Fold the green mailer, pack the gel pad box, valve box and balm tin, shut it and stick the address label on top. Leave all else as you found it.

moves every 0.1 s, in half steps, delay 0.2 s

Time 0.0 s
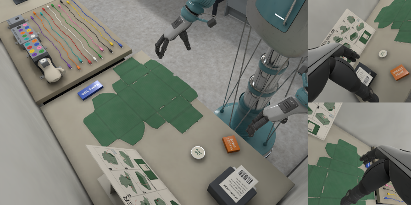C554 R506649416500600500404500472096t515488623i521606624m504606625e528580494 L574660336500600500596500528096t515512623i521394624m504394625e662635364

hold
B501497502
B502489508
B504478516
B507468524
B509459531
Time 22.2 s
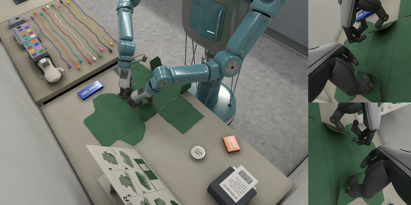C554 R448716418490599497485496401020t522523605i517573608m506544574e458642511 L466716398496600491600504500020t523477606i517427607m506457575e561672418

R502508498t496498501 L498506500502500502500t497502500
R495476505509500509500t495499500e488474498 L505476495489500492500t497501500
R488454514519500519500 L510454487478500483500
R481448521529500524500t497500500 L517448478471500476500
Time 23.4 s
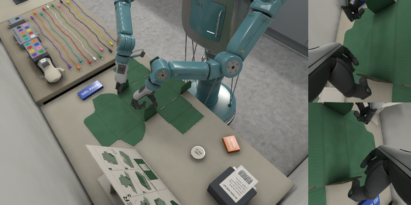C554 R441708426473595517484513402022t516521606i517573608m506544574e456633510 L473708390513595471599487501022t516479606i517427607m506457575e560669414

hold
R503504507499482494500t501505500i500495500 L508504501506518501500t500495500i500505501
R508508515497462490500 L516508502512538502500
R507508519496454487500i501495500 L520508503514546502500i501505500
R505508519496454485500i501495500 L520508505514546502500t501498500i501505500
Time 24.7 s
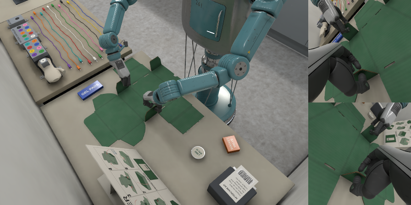C554 R445712434490599497555503417006t517530606i518559608m506543574e455643518 L481712392495599491574497433006t517470607i518441608m506457575e563664406

R500500500500498500500t500504500i501495500
Rt500499500i500499500 L500500500t500501499i500501499
R500500500t500503498i500497498m500500499 Lt500497497i500503497m500500498
Rt501509495i501493494m500500497 Lt501491495i501508494m500500497
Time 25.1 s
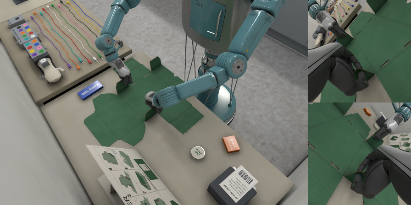C554 R446713435494600495565500424000t518534607i519553608m506544574e456645516 L482713393494600496565501424000t518466607i520448608m506457575e560661405

Rt502515492i503488491 Lt502485492i503513491m500500497
Rt502514492i503489492m500500497 Lt502486492m500500497
Rt502516491i503487491m500500497 Lt502484491i502514490m500500497
Rm500500497 Lt502483491m500500497
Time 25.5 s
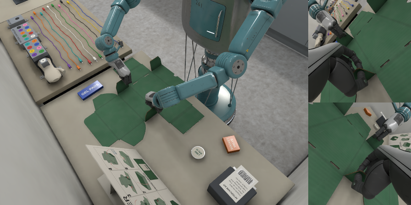C554 R446713435494600495565500424000t518536605i519551606m506544572e456645516 L482713393494600496565500424000t518464606i521450606m506456573e560661405

Rm500500497 Lm500500497
R500504500500500502500i503487491m500500497 L502504500498500502500m500500497
R502506502497500504500 L504508501495500503500
R505506507490500513500m500500497e485496534 L508508503488500510500m500500497
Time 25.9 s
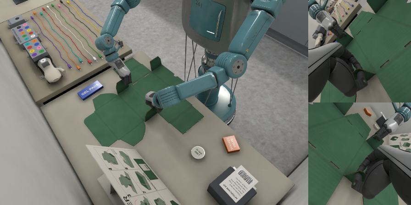C554 R446713435494600495565500424000t518536606i520550606m506545569e456645516 L482713393494600496565500424000t517464606i519450607m506455570e560661405

R508506511483500522500 L513508508481500519500
R514506518476500529500m500500497 L520508513476500529500m500500497
R518508519473500534500 L522510515473500532500
R519508519473500534500e483486560 L520510515471500532500m500500497
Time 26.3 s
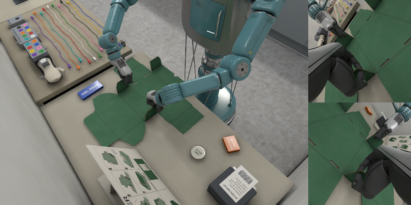C554 R446713435485598488565500424000t518536606i519550606m506545566e454644522 L482713393486598488565500424000t517464606i519450607m506455566e567667406

R518510517473500531500m500500498e487484545 L518510513473500531500
R520510517474500529500e499514548 L518512513474500529500
R524514518474498529500e518560559 L520514513473498531500
R524516518473498531500e537592568 L522518515473498532500
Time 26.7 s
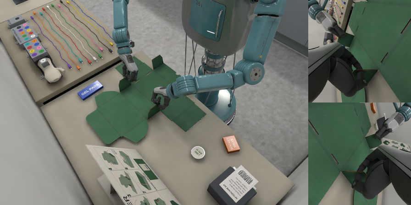C554 R449713438463587469565500424000t517536606i519551607m506545564e450641535 L485713396464588469565500424000t517464606i519450607m506455563e583677409

R519518519476500529500 L522520517476500529500
R517524521482502524500 L524526518481500521500
R517532521490502517500 L524532518488500512500
R515536520 L522538515493500505500
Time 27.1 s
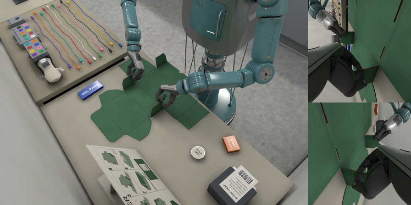C554 R453713440447570453566499425000t517536606i519551607m506545563e455656547 L488713398446570454565501424000t516464606i519450607m506455563e597683415

R512540516 L516542512
R508542513 L515544510
R510542516 L515542508
R506532513
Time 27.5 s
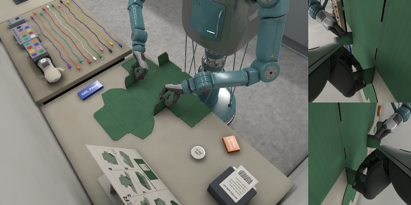C554 R456716443442563449566499424000t516536606i519551607m506545562e461663553 L491716401441563450565501424000t514463606i519450607m506455563e603686419

R497514506509500493500 L505512497508500489500
R490498499522500477500 L497496492520500473500
R486486496533500464500 L492484489532500462500
R481480493536502463500 L488478484532500462500
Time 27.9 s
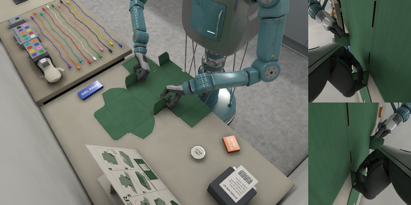C554 R457719444443565450566499425000t516537605i519551607m506545562e462664552 L493720402442566451565501424000t514463605i519449608m506455563e604686419

R479480493531502464500e461408436 L488478486529500464500i504516488
R481482493531502466500e483446447 L488482488529500464500
R477484489536502463500e500478443 L484482484534500460500
R476484482539500455500t501515491i503485489e511498427 L479484479537500455500
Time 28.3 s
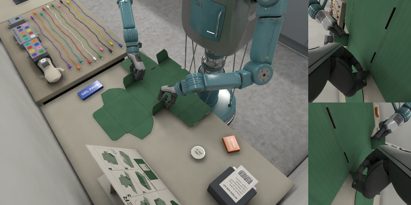C554 R455717443463587467565500424000t518537606i519551608m507545562e451645540 L491717401463587468565500424000t516463606i519449608m506455563e591681411

R484484484530498462500 L482486483529500464500t502485490
Rt499511493i502489493 Lt500488492i503511491
Ri502491494 L500496500503500496500i502510493
Lt501486493
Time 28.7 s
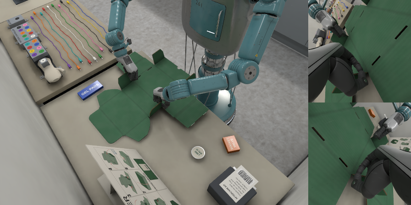C554 R452714441488599490565500424000t519536607i520550607m506545562e452643527 L488715398489599491565500424000t519464607i520451607m506455562e573671406

Rt501514493i502490493 L500500500500500500500t501484491i502510492
Rt501515492 Lt501483491i502511491
Rt502516491i503488491 Lt502483490i503512490
Rt502517490i503487490
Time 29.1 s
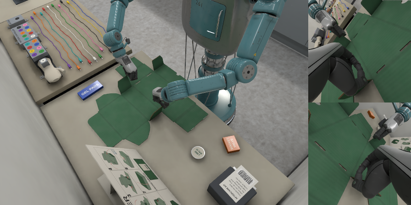C554 R452714441490599491565500424000t518538605i520548606m506545562e452643527 L489714398491599492565500424000t519462606i520452606m506455563e572670406

R500500500500500498500 Lt502485491i503512491
Lt501489493i502508494m500499498
Rt502514492i503489492m500500499 Lt500494496i501504497m500499497
Rt501509495i502493495m500501497 Lt500499498i501500499
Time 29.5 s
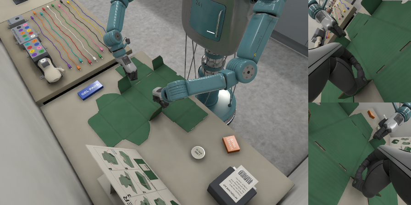C554 R452714441490599492565500424000t518539606i520549607m506545562e452643527 L489714398491599492565500424000t518461606i520451607m506455562e572670406

R500502500t500505497i501497498 Lt499501499i500498500m500500501
Rt500500499i500502500 Li500498500m500501504
R504498499t500499499m500500501 Lt500501500m500501505
R519486497t499493503i499509502m500499504 L500500498t500504501i499494501m500501505
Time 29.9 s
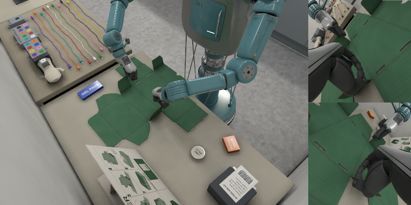C554 R452714441491599492565500424000t518539606i520549607m507546560e452643526 L489714398491599492565500424000t518462605i520450607m506454560e572670406

R535476495t497482504i497520504m500498506 L503500496t499512502i498484502m500500506
R544476492t498476503i496528503m500498508 L505498495t499514500i497479501m500500506
R544482488500500502500i497522501m500499510 Lt499513501m500500506
R545494484t499490499m500499508 L503500496t500508501m500501505
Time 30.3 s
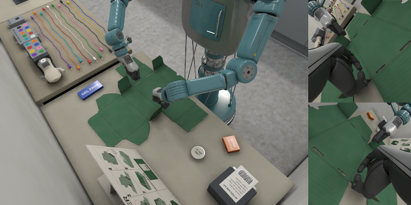C554 R456711440491599492565500424006t517531609i518560610m506545563e451641527 L489714398491599492565500424003t517467606i519442608m506455567e572670406

R546504478498498502500t500496500m500500505e503496480 L503500496t500504500
R546510474e506498475 L505500495
R546514472498498502500i500499500 L503498494t500500499
R544516472498498502500t500501500 L492498489502500498500t500499500i500501500
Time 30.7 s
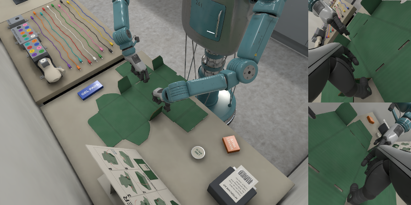C554 R465710437489599491566500424034t515513609i516581611m507543574e451639525 L489714397491599492565500424023t517480607i517427608m506456574e573670405

R544516474497498504500 L481500481503498496500
R544516474497498504500 L475500478503498496500
R542514474 L475500480503498496500
R527508484 L475500478503498496500
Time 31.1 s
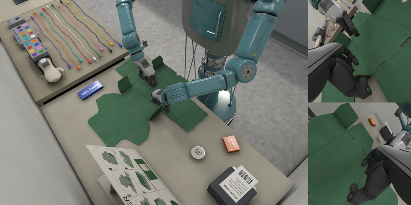C554 R475713431488599489567500425034t515513610i516581611m507543574e454640518 L488714394492599493565500424022t517479606i517427608m506456574e570668405

R509502495498500500500 L475500478503498496500
L484500488
hold
L500500500
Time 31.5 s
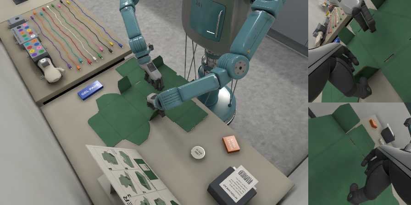C554 R481715427487598488567500426033t515514609i516581611m507543574e456642514 L483714390495600495566500425022t517479607i517427608m506456574e561661404

hold
R500504500 Lt500497500i500503500
R500522500 L500500498t500495500i500505500
R500542500 L503500496i500505500
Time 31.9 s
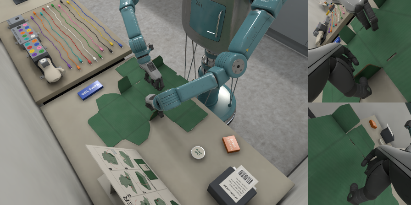C554 R481714427487598488567500426033t515514609i516581611m507543574e456642515 L482714389495600495567500425022t517479607i517427608m506456574e560660405

R500544500e513520492 L503500496i500505500
R500536500 L503500496t500498500i500505500
R500528500 Li501505500
R500524500 Lt501497500i501505500
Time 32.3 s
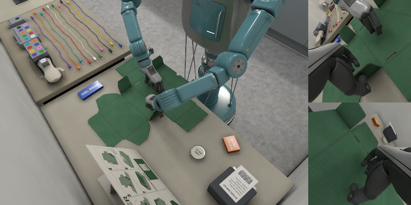C554 R481721427487598488567500426033t515514609i516581611m507543574e458646514 L482714389495600495567500425014t517474607i517433608m506456574e560660404

R500522502 Lt501497500i501505500
Lt500496500i500505500
Rt500499501 Lt500496500i500505500
Ri499501502 Lt500496500i500505500
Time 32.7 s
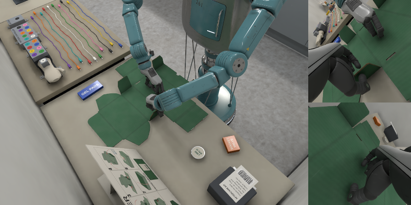C554 R481724427487598487567499426033t515514609i516580609m507543574e459647513 L483713389495600495567500425009t518471607i518439608m506456574e560659404

Lt500496500i501505500
Lt500496499i501505499
Rt500500502 Lt500496499
R497520504i499502503 Lt500500499i500501500
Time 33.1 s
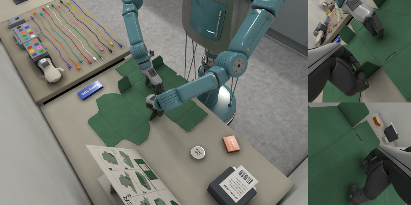C554 R481724427487598487567499426033t515513608i515579609m507543574e459647513 L483713389495600495567500425001t517467607i519445608m506456574e560659404

Ri499503503 Lt500498498i500503498m500500499
Rt500500502 Lt501491495i501509494m500500497
Lt502485491i503513490
Rt500500502 Li502513491m500500497
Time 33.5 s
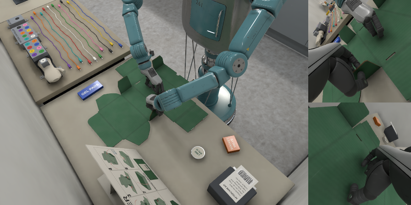C554 R481724427487598487567499426033t515513609i515579610m507543574e459647513 L483713389495600495567500425000t517465606i519448608m506456574e560659404

Ri499504502 Lt502484491i501515490m500500497
Lm500500497
Li503514490m500500497
Lm500500497
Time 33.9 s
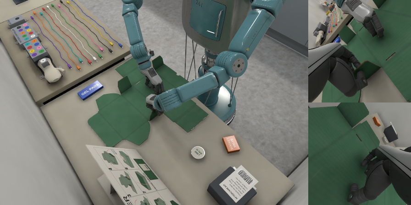C554 R481723427487598487567499426033t515513609i515579610m507543574e459647513 L483713389495600495567500425000t517464605i520450607m506455571e560659404

Ri499504502 L499502496
Ri499504503 L499504496m500500497
hold
Rt501498503i499504503 Lm500500497
Rt501498502
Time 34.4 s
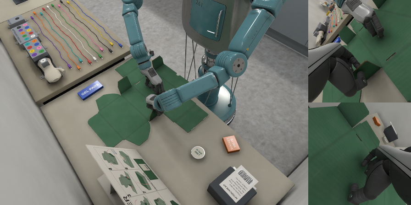C554 R481723427487598487567499426033t515514609i515580610m507543574e459647513 L483713389495600495566500425000t517464606i519450607m506455566e559659404

hold
Ri499505502 L501502496498498502500
Rt501497502 L504498499495498503500
L510494503493500507500
L515492508488500512500
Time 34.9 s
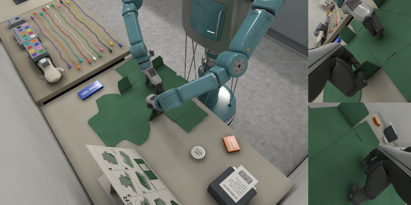C554 R481723427488598487567498426033t515514609i515580611m507543574e459647513 L483713389493600494567500426000t517464606i519450607m507455564e560660404

L518492513483500518500
L522492517481500521500
Rt501496502 L525494520478500523500
L527496522476500527500
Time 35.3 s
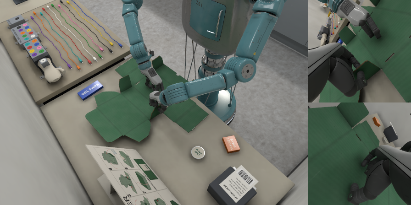C554 R481723426488598487567498426033t515514610i515580611m506543574e459647513 L485711391483597485567500426000t517464606i519450608m507455564e570667404

L527500524476500529500
Rt502495502 L529506526474500529500
Rt502495501 L530512529474500529500
L530518529474500529500
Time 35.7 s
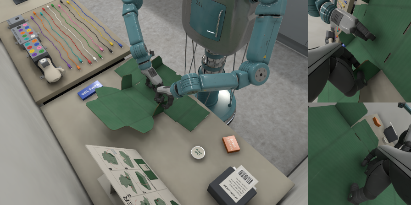C554 R482723426488598487567498426033t515514610i515581611m507543574e459647513 L489710394464588468567500426000t517463606i519450608m507455564e586676407

Ri499504501 L529524526476502527500e571530543
L529530524481502521500
Rt502495502 L525534522486500516500
Ri499503502 L521536519491500507500
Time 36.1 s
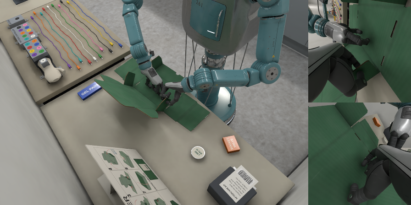C554 R481723427488598486567498426034t515514609i515581610m506543574e459647513 L494710399447570453567500426000t516463606i519450608m507455563e601682414

L516534514498500502500
Rt503495502i499502502
L497514495512500486500
L482498483529500466500
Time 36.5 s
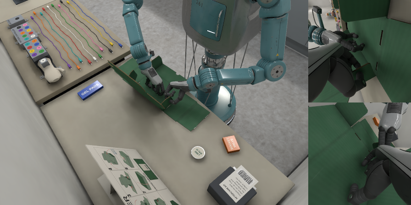C554 R481723427487598487567498426035t515513609i515581610m507543574e459647513 L498713402442563448567501426000t514464606i519450608m507454561e609685419

L471490476543500452500
Rt504496502i499502502 L468492471548500444500t506483490m500501501
Rt504497502 L466496469548502444500
L466500469548502446500
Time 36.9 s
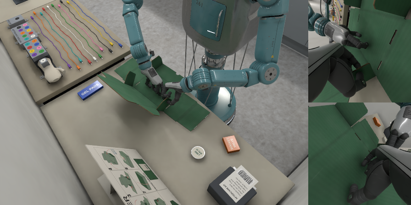C554 R481723427487598487567499426035t515512609i515581610m507543574e459647513 L494711399460584464567500426000t514464606i519450608m507454562e599681412

Ri499501502 L473502478536500459500
Rt503498502 L487502490517500478500
hold
hold
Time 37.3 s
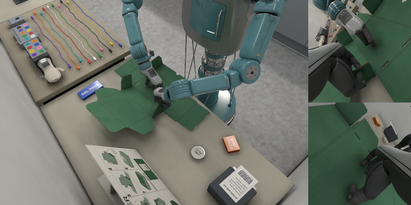C554 R481723426488598487567498426036t517512609i515582611m507543574e459647513 L490711395488599490567500426000t515464606i519450607m507455562e575669404

Rt503499501i500500501
R497522508t502501500i500499500
R497504508t500506497i501494497
R497480508t500506497
R484462514502500500500t499505498i501494498 Lt507483490
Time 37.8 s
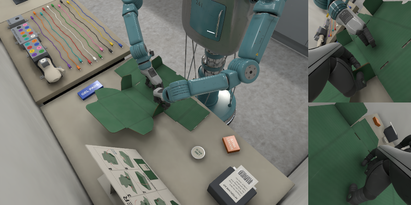C554 R481723426487598487567499426036t517512609i515582611m507543574e459647513 L490711395491599491567500425000t515464606i519450608m507455562e573668404

R468458526t499505499i500497499
R454470538502498498500t499501499i500498499
R445478545503496496500t500507498i501492497m500500498
R441484548505496495500t500501500i500498500m499500500e482488544
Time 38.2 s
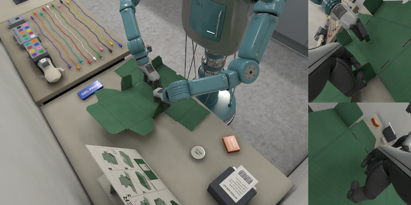C554 R478717430487598488567500426025t516519607i516575608m506543574e455643517 L490711395491599491567500426000t517464606i519450607m507455562e573668404

R441484548505496497500t500502500i500497500m500500499
R445488530t500498501i499503502m500500501
R456494508502498498500i500502501
R463498489
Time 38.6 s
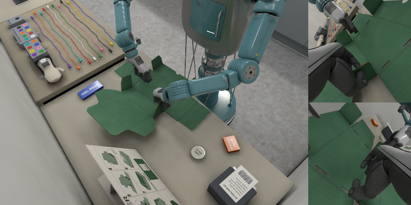C554 R466713440490599490569500428020t516522606i517571607m506543573e451641527 L490711395491599491567500426000t517464606i519450607m507455562e573668404

R467498475
R470500471
R470500469
R479502479500500500500
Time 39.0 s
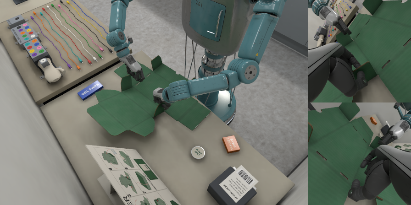C554 R457712439491599491570500429022t516521606i517573608m506543574e452642525 L490711395491599491567500426000t517464606i519450607m507455562e573668404

hold
hold
hold
hold
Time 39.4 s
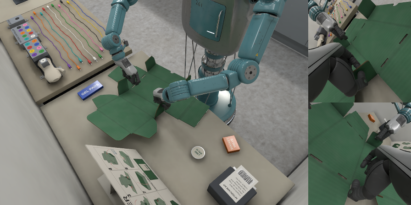C554 R453712434491599491570500429022t517521606i517573608m506543574e454643519 L490711394491599491567500426000t518464606i519450607m507455562e573668404

hold
R498500498
R498502498
hold
hold
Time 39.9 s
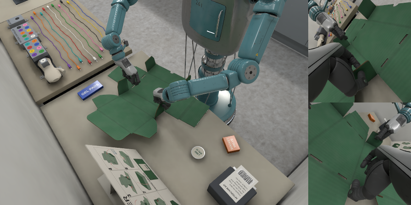C554 R453712434491599491570500429022t517521606i517573608m506543574e454643519 L490711395491599491567500426000t518464606i519450607m507455562e573668404

hold
R490500488500492500500t500504500i500496500
R479500479500484500500t500505500i500495500
R478500473500482500500i500495500
R479500475500482500500t500503500i500495500
